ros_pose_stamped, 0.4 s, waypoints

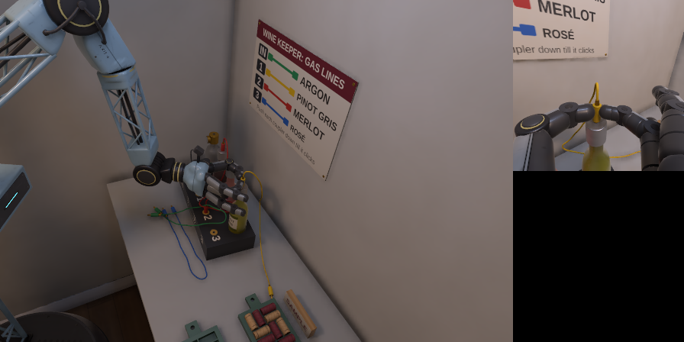R 737 307 284, 100 -7 -3, -7 -100 -4, 5, tips 0 -18 157, 30 95 176, 0 11 160, -30 95 176. Base. Camera 677 -432 942, 10 76 -64, 99 -3 12
pose: {position: {x: 0.7369, y: 0.3069, z: 0.2839}, orientation: {x: 0.717, y: -0.042, z: 0.696, w: 0.010}}
gripper: {position: 0.0051}
thumb: {thumb_x: 0.0000, thumb_y: -0.0176, thumb_z: 0.1568}
index: {index_x: 0.0303, index_y: 0.0949, index_z: 0.1765}
middle: {middle_x: 0.0000, middle_y: 0.0107, middle_z: 0.1601}
ring: {ring_x: -0.0303, ring_y: 0.0953, ring_z: 0.1765}
base: {forward: 0.0000, left: 0.0000, turn_left: 0.000}

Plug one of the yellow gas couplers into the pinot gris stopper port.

pose: {position: {x: 0.7363, y: 0.3084, z: 0.2747}, orientation: {x: 0.719, y: -0.042, z: 0.694, w: 0.010}}
gripper: {position: 0.0000}
thumb: {thumb_x: 0.0000, thumb_y: -0.0061, thumb_z: 0.1506}
index: {index_x: 0.0303, index_y: 0.0948, index_z: 0.1766}
middle: {middle_x: 0.0000, middle_y: -0.0095, middle_z: 0.1467}
base: {forward: 0.0002, left: 0.0000, turn_left: 0.000}
